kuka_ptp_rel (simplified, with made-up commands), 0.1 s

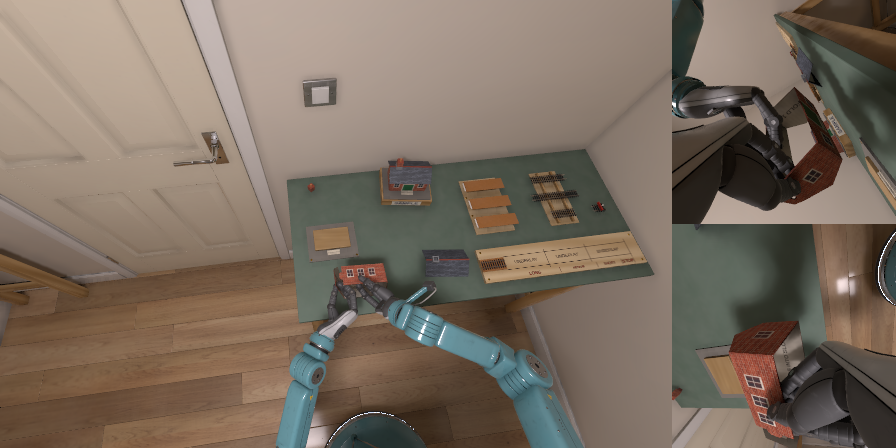R joints 61 16 -56 100 -145 71 32, 605 27 136, 81 57 -12, -14 0 -99, 0, tips 15 39 124, 21 52 126, 4 51 124. L joints 19 11 -18 107 -130 25 73, 600 91 116, 99 0 -14, -3 97 -24, 0, tips 16 -40 124, 22 -52 125, 4 -52 124. Torso joints 263. Base. Camera 368 151 1026, 42 -8 -90, -14 -99 2

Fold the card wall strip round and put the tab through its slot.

R: PTP_REL {A1 -0.18, A2 0.38, A3 0.08, A4 0.28, A5 0.10, A6 -0.11, A7 -0.09}
L: PTP_REL {A1 0.30, A2 0.12, A3 -0.12, A4 0.31, A5 -0.91, A6 1.28, A7 -0.09}
